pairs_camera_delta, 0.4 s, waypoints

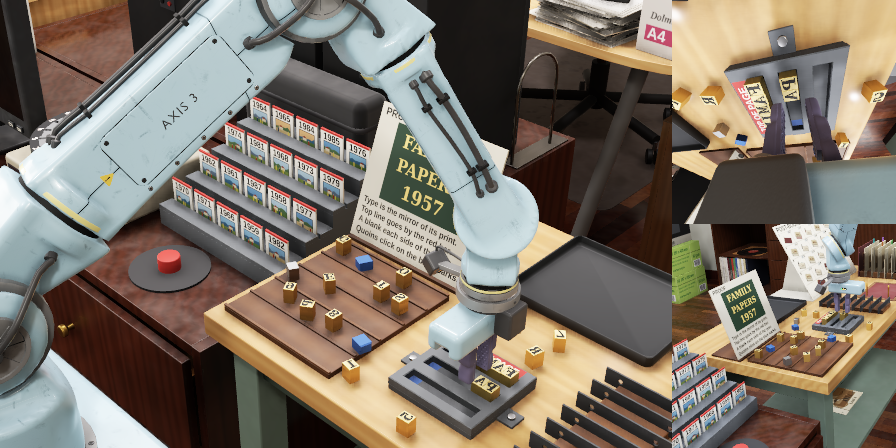R 167 155 1126, 1 85 53, -70 39 -60, 22. Base. Camera 769, -1 -85 -53

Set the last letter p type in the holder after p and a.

position x=-55 y=-31 z=+27 rotation rx=-0.7 ry=-25.9 rz=-16.5 | base forward=+0 left=+0 turn_left=+0.0
